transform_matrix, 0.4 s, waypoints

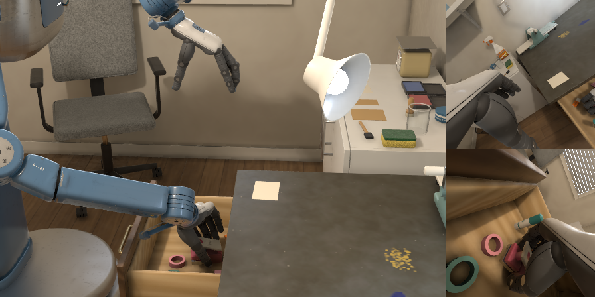R 625 -285 602, 37 9 -92, -23 97 0, 67, tips 21 23 176, 29 113 178, 5 109 178, -17 110 173, -40 113 155. L 602 -21 996, 0 0 -100, -100 0 0, 136, tips 21 16 175, 30 -149 177, 6 -149 178, -18 -150 173, -40 -147 146. Camera 829 -1718 1637, -9 89 -44, 100 9 -2
right matrix: -0.898 -0.232 0.374 0.625 -0.212 0.973 0.094 -0.285 -0.386 0.005 -0.923 0.602; gripper: 0.067; thumb: 0.021 0.023 0.176; index: 0.029 0.113 0.178; middle: 0.005 0.109 0.178; ring: -0.017 0.110 0.173; little: -0.040 0.113 0.155
left matrix: 0.000 -1.000 -0.002 0.602 -1.000 0.000 0.002 -0.021 -0.002 0.002 -1.000 0.996; gripper: 0.136; thumb: 0.021 0.016 0.175; index: 0.030 -0.149 0.177; middle: 0.006 -0.149 0.178; ring: -0.018 -0.150 0.173; little: -0.040 -0.147 0.146

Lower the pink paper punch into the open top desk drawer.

right matrix: -0.898 -0.230 0.375 0.625 -0.212 0.973 0.087 -0.285 -0.385 -0.001 -0.923 0.638; gripper: 0.075; thumb: 0.021 0.020 0.176; index: 0.030 0.117 0.178; middle: 0.005 0.113 0.178; ring: -0.017 0.114 0.173; little: -0.039 0.116 0.155
left matrix: 0.000 -1.000 -0.001 0.602 -1.000 0.000 0.001 -0.020 -0.001 0.001 -1.000 0.996
